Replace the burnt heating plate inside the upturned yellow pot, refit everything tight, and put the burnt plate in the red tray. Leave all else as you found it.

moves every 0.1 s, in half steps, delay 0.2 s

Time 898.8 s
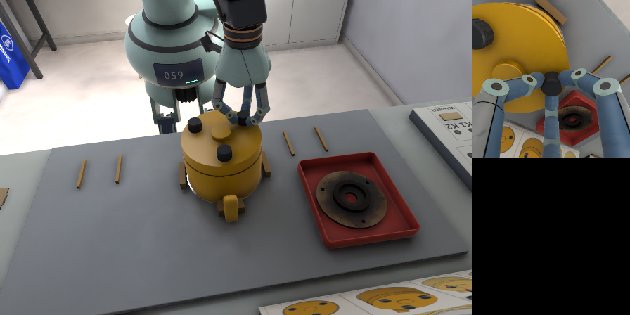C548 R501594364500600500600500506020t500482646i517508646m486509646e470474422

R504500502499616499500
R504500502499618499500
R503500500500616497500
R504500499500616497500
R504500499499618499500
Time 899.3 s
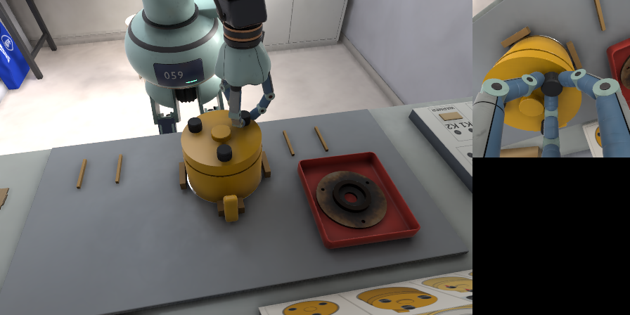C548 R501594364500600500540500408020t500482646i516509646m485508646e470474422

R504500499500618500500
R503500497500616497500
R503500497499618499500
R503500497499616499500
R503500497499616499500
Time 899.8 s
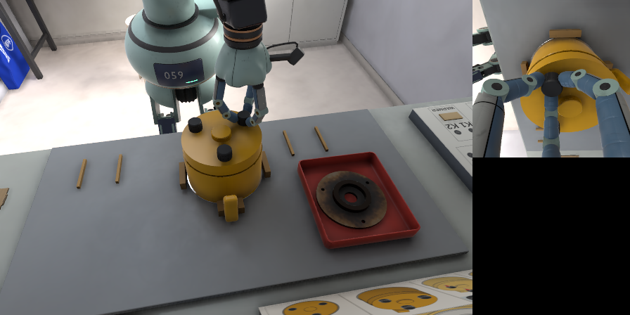C548 R501594364500600500443500418020t500482646i516509646m485509646e471474422

R500500497499616499500
R500500497500618500500
R500500497500618500500
R500500497500616500500
R500500497500610500500
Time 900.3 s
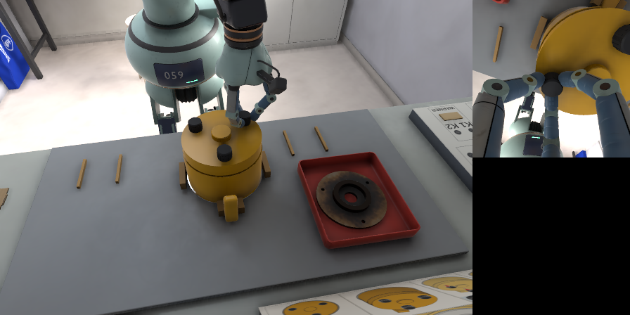C548 R501594364500600500401500515020t500483646i516509646m485509646e471474422

R499500499500600500500
R499500499499562501500
R500500500499522501500
R500500500500504500500
Rt500509496i491494495m509494495
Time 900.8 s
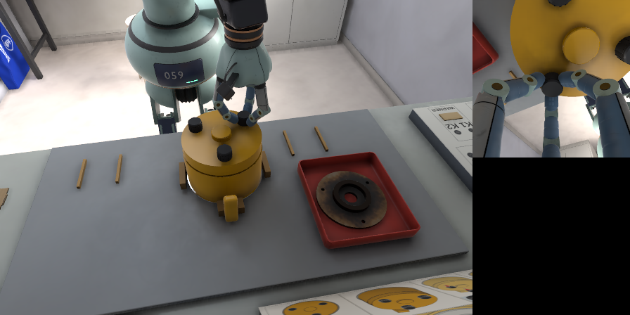C548 R502594364500600500434500575020t500483646i517509646m485509646e471474422

Rt500506497i494496497m506496497
R499500499500498500500t500502499i498498499m502498499
R499500499500496500500t500499500i501500500m499500500
R500500500500494500500t500497500i502501500m498501500
R500500500500488500500t500496500i503502500m498502500
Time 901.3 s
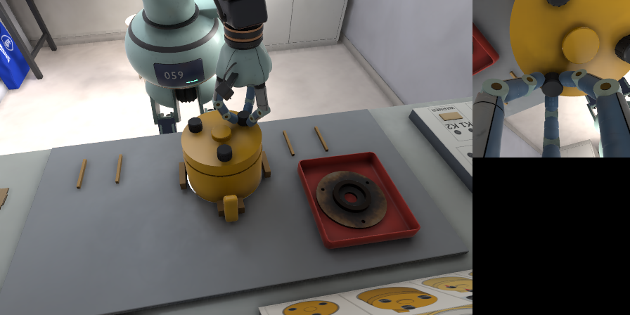C548 R501594364500600500433500574023t500481646i518510646m483510647e470474422

R500500500500458500500
R500500500499424501500i501500500m499501500
R500500500499404501500i499499500
R500500500501394501500
R500500500501390501500i499500500m499500500
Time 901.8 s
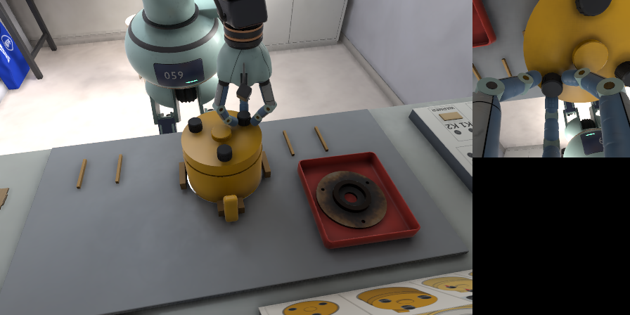C548 R501594364500600499405500532028t500478646i520511646m482511647e470474422

R500500500500390500500t500499500i501501500m498500500
R500498500500390500500
R500498500500392500500
R500500500500390500500
R500500500500390500500
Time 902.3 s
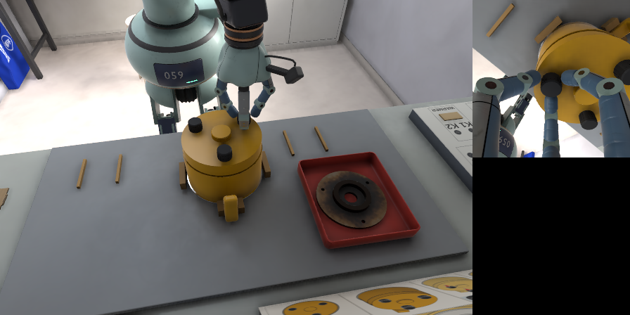C548 R502594364500600500432500427030t500477646i520511646m480511647e470474422

R500500500500390500500
R500500500500392500500
R500500500499392501500
R500500500499390501500
R500500500500390500500
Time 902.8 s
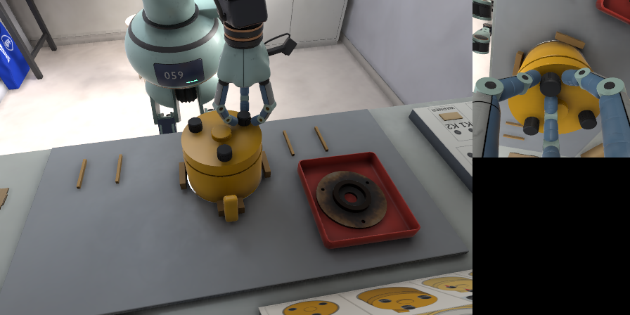C548 R501594364500600500529500404030t500477646i520512646m480511647e470474423

R500500500501390501500
R500500500500390503500
R500500500500392500500
R500500500500390500500
R500500500499392501500
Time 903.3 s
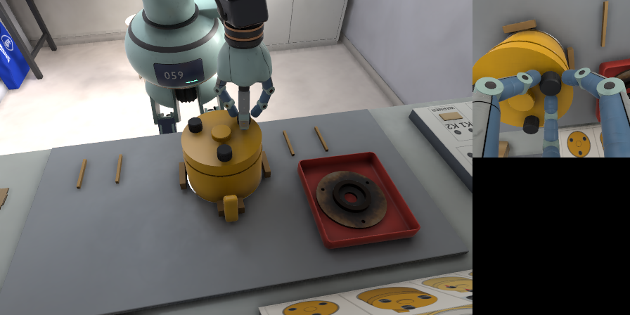C548 R502594364500600500595500468030t500477646i520512646m480511647e470474422

R501500501499390501500
R501500501500392500500
R500500500501390501500
R499500499501390501500
R500500500500390500500
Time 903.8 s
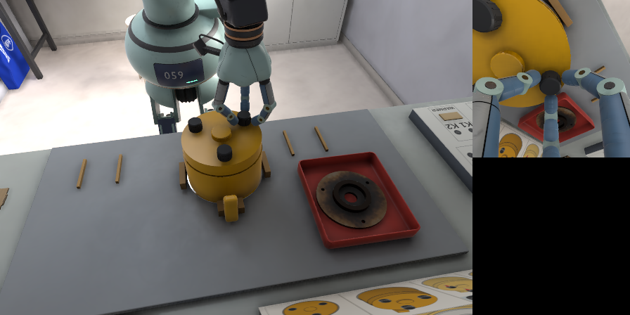C548 R502594364500600500575500566030t500477646i520512646m480511647e470474422

R500500500497392500500
R500500500499396501500
R500500500500406500500
R500500500500442500500
R500500500500480500500
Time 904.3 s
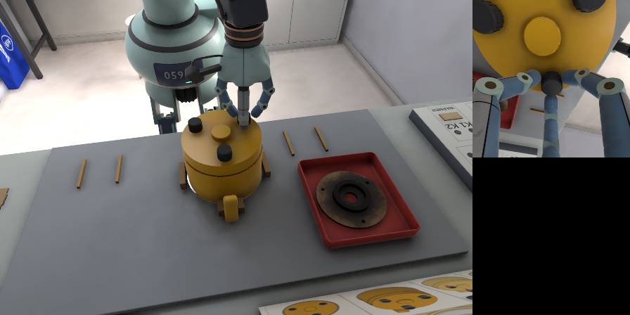C548 R502594364500600500481500598030t500477646i520512646m480511647e470474422

hold
hold
R500500500500502500500t500504500i497498500m504498500
hold
R500500500500502500500t500504501i497498501m505498500
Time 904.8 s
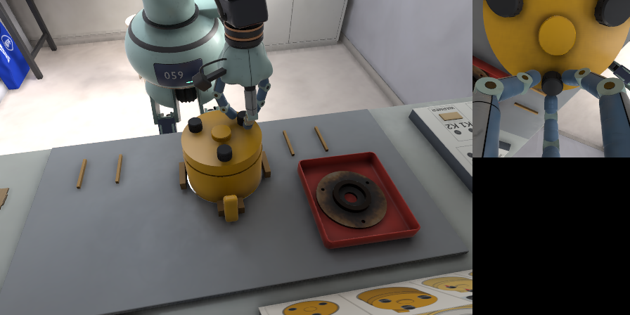C548 R502594364500600500478500597029t500478646i520511646m480511647e470474422

R500502500500506500500t500504500i501501500m505498500
R500502500500512500500t500505500m501500500
R500502500500524500500t500503499i495498498m504498498
R499500501500554500500t500505497i491495497m508495496
R499500501500584500500t500506496i490494496m509494495
